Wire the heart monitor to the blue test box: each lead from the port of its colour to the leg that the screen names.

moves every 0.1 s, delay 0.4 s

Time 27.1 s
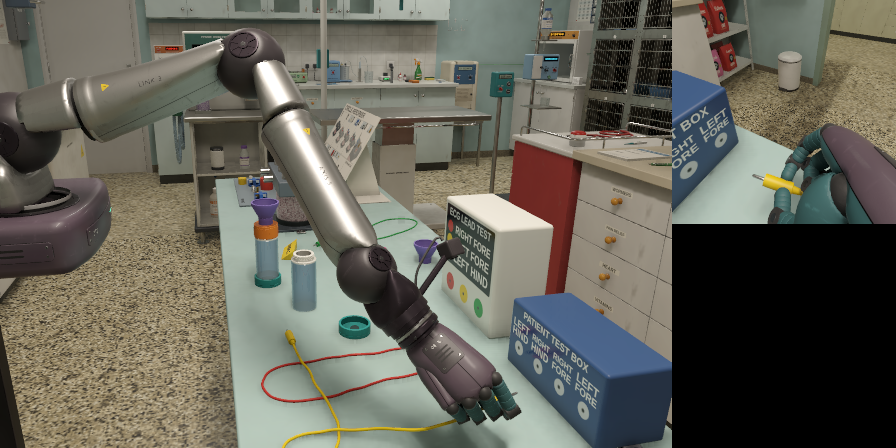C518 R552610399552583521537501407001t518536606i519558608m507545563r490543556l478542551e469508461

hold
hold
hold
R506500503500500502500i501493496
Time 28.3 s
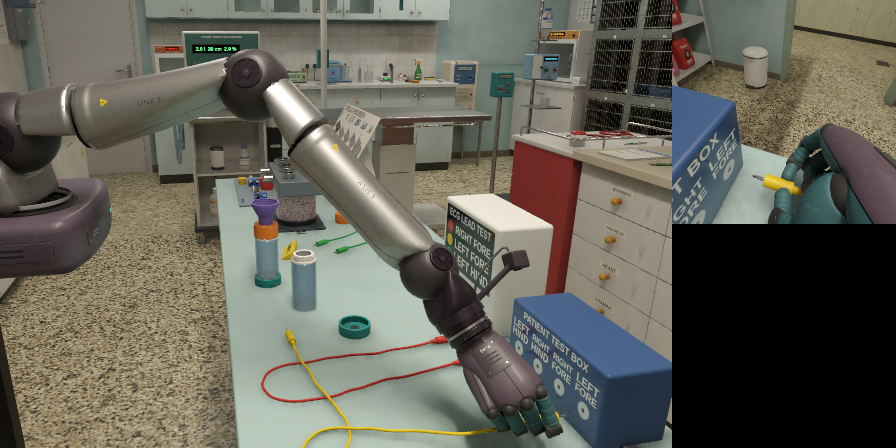C518 R566614398549587510519500402001t517535606i518558608m507545563r490543556l478542551e471515452

R508498503e502509496
R508499503t501511495i502489494e501509496
R508497503e502509497
R510497504t502513493i503487492
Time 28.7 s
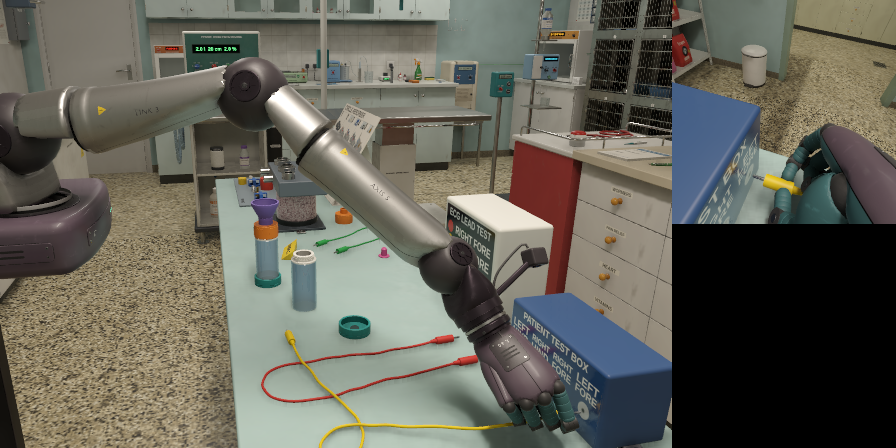C518 R570614399547588509519500402001t518535606i519558608m507545563r490543556l478542551e472518448

R510498505t503515491i503485490
R511497506t504518490i504483489
R512497507t504520488i504481487
R511496507t505521487i505479485
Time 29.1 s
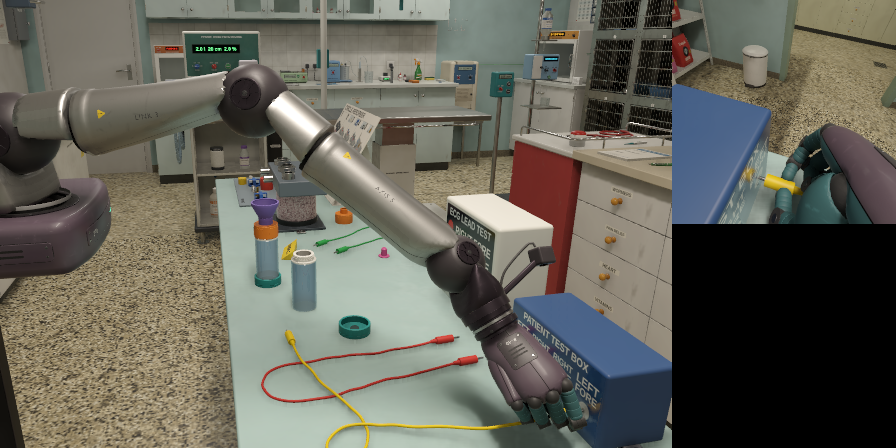C518 R573614400547588509518500402001t517536606i518558608m507545563r490543556l478542551e472520447

Rt505522486i505478484
hold
hold
R501498501
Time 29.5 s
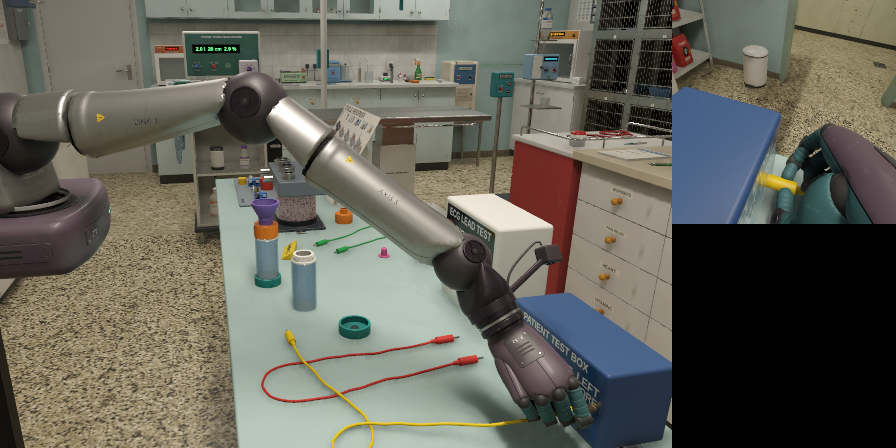C518 R575614400546588508518500402000t515537605i518558608m507545563r490543556l478542551e472522446

R496499498
R495500498
R495500499500499500500
hold
Rt503518488i504481487
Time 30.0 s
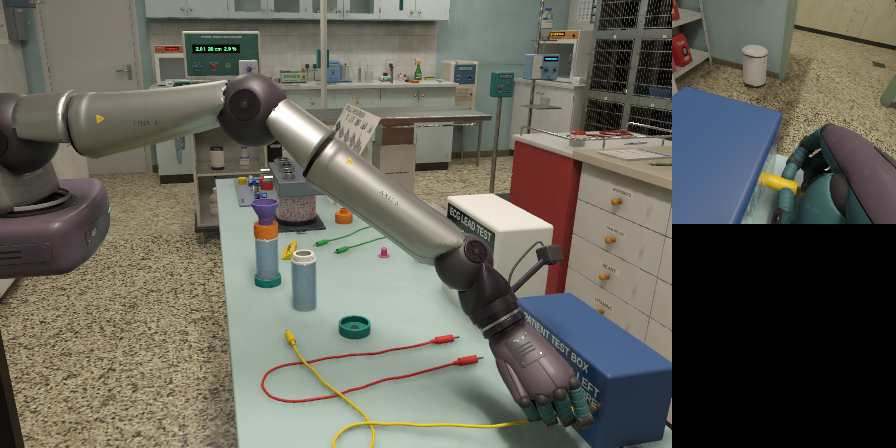C518 R575614401547588508518500402000t515537605i518558608m507545563r490543556l478542551e472523446

hold
Rt504520486i505479485
R498499499t502511494i502489493
Rt499500500i500499500
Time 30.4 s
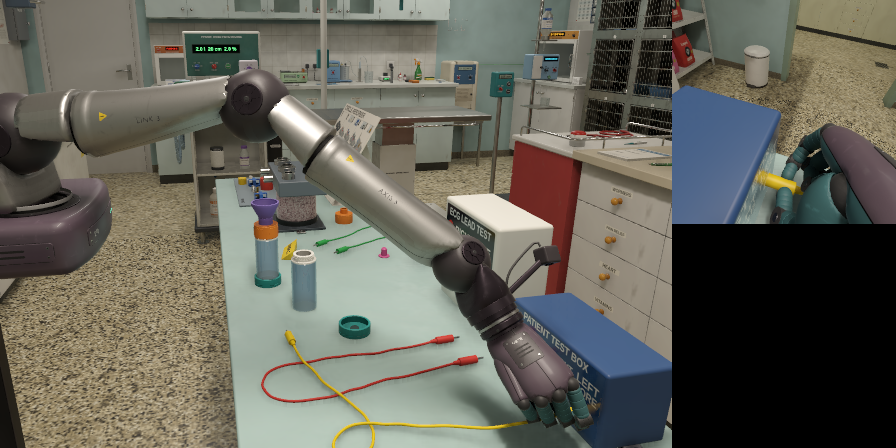C518 R575614401547588509519500402000t517537606i518558608m507545563r490543556l478542551e472521446

R499499499t500498500i500502500
Rt500496500i500504500
Rt500494501i499506499m500499503r500499502l500499501
R499498500t500493502m500499506r500497503l500498505
R497492501t501497501r500498506l500499504
R493483502500499500500t501500499m500500506r500499504l501498504
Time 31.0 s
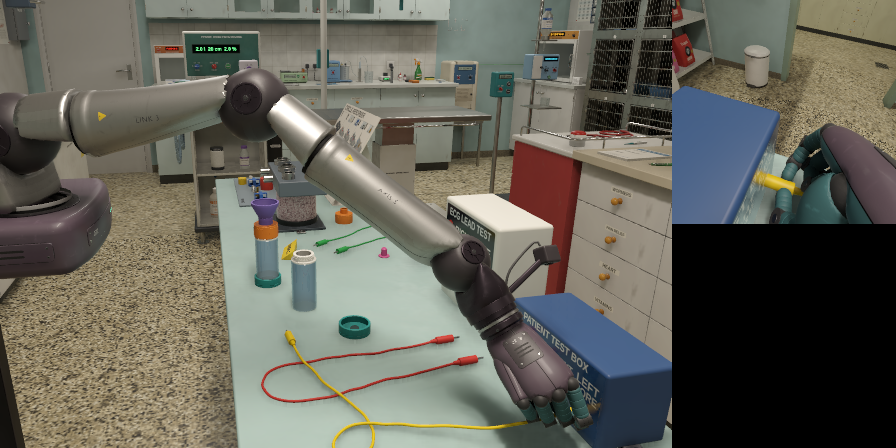C518 R574613400547588509519500402002t517535606i518559609m507545563r490543556l478542551e472521446

R486473508500496499500t500498499i500503500m500500506l501499504
R477465517500490499500r500500502l501499504
R466463528500484499500r500500502l500501503
R456467538500479499500r500500502l500500501
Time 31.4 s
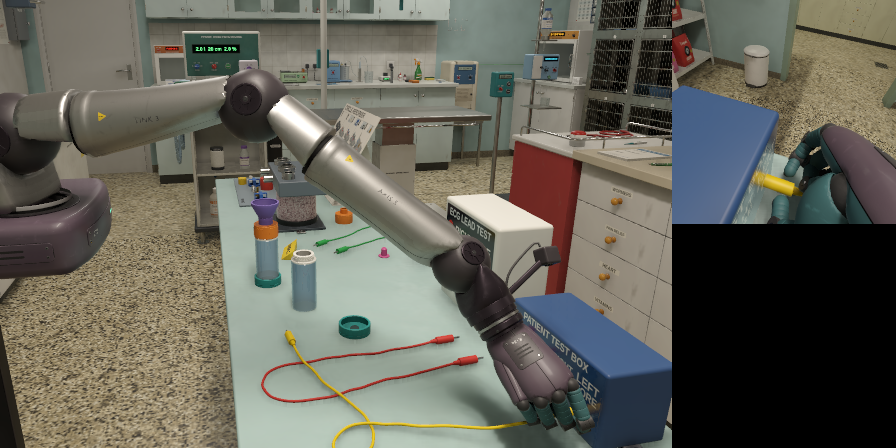C518 R574613400546588509519500402011t517528607i518565608m507544568r490540559l478540554e472521446

R445475542500476499500r500500502l500500501
R435483543500474498500m500499501r500500502
R427490541501473498500r500500502e477469551
R421494539501472499500e479477545
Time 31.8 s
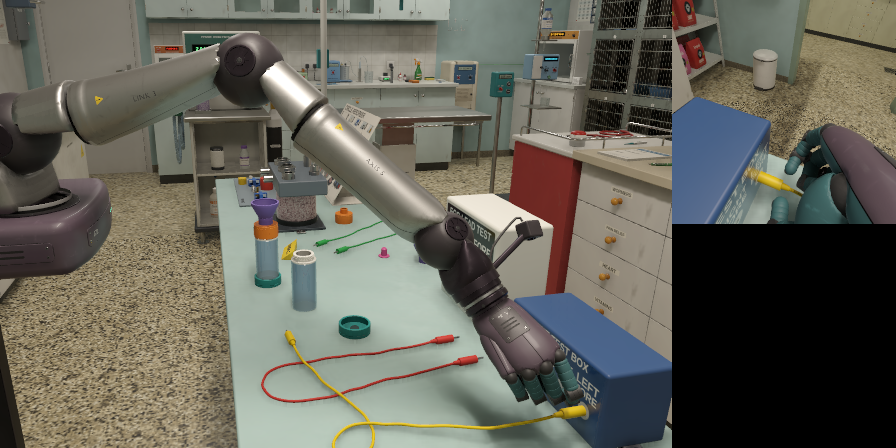C518 R569604404547588513527500404014t517527606i517567608m507544573r490540563l479539559e469507451

R419498537501472499500
R418501537501470499500
R419504538502467499500
R421506541502463500500e495493500
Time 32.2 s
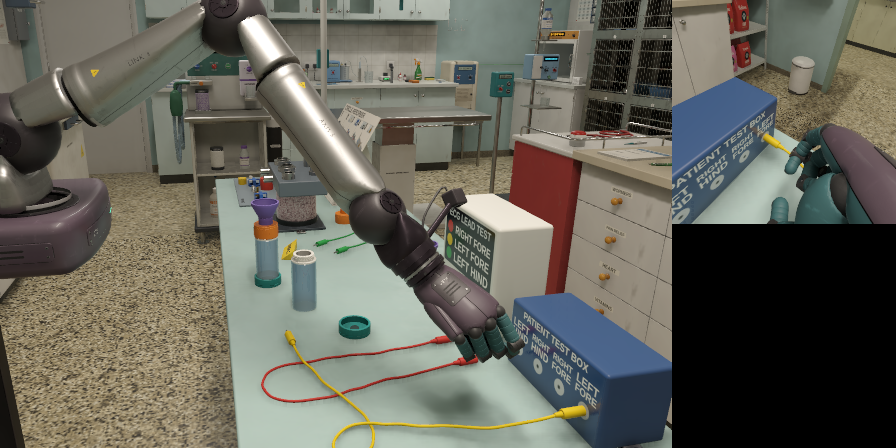C518 R551598418543587524552498415014t517527606i517568608m507543574r490540565l478539560e462492466

R424510543502458500500e502500494
R427515545502453500500e509510490
R431522544503450501500e516520487
R436528540503449501500e521530487
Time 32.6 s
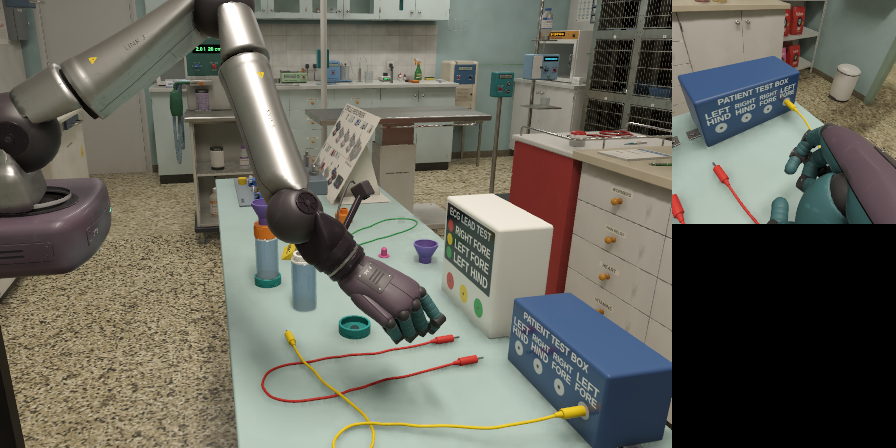C518 R525597431534586537576498435014t517527606i517568608m507543574r490540566l478539560e457487475

R445531534502453502500e521535490
R456532526502462501500e519536494
R469530519501473501500
R480525513501483501500
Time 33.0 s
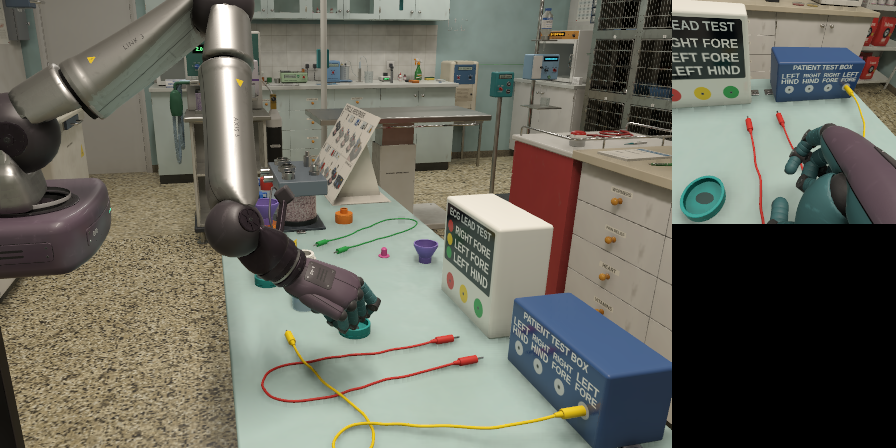C518 R499602448509586551599499484014t517527606i517568608m507543574r490540566l478539560e459490473

R489518508
hold
hold
hold
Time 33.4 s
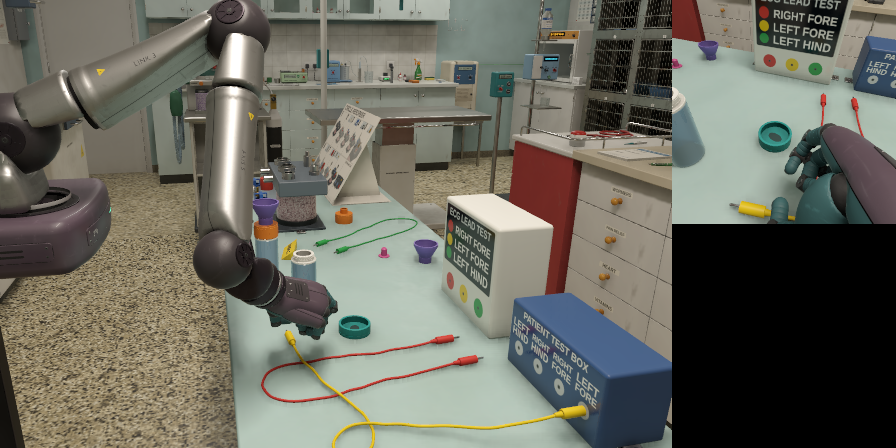C518 R484612456487585551597500524014t517527606i517568608m507543574r490540566l478539560e464500472

hold
R498507504500499500500
R497513508501498499500t500501500i500499500
R497517509t500503499i500497499m500500499r500500499l500500499
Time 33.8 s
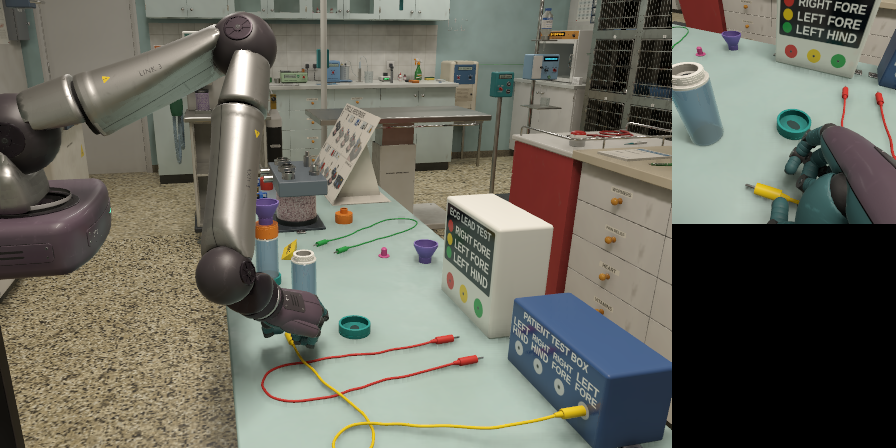C518 R482615458484585551596500529014t517527606i517568608m507543574r490540566l478539560e465503472

R498517507t500505500i500495500m500501500r499500500l501500500
R499512504500500500500i500495500r500500501
R499508501i500496500r500500501
R499504500i501495500
